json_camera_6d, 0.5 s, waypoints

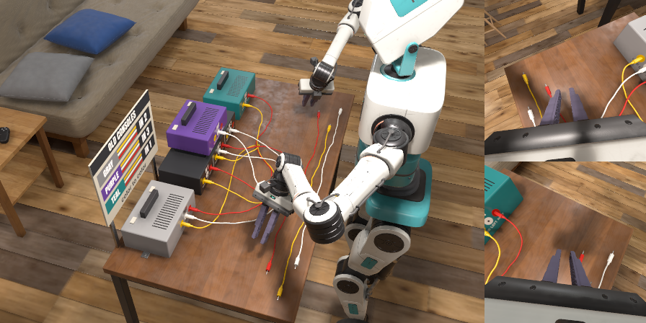R 269 -240 2056, -9 31 95, 100 -1 10, 22. L 55 234 1560, -31 87 37, -80 -45 40, 22. Base. Camera 1343, -1 -72 -70
{"right": {"position": [0.269, -0.240, 2.056], "rotation": [-0.041, -0.949, 0.312, 0.995, -0.011, 0.096], "gripper": 0.022}, "left": {"position": [0.055, 0.234, 1.560], "rotation": [-0.515, 0.173, -0.840, -0.798, -0.454, 0.396], "gripper": 0.022}, "base": [0.000, 0.000, 0.000]}

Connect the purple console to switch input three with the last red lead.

{"right": {"position": [0.318, -0.223, 2.080], "rotation": [0.220, -0.943, 0.251, 0.966, 0.174, -0.191], "gripper": 0.022}, "left": {"position": [0.087, 0.295, 1.551], "rotation": [-0.272, 0.222, -0.936, -0.951, -0.211, 0.227], "gripper": 0.022}, "base": [0.000, 0.000, 0.000]}
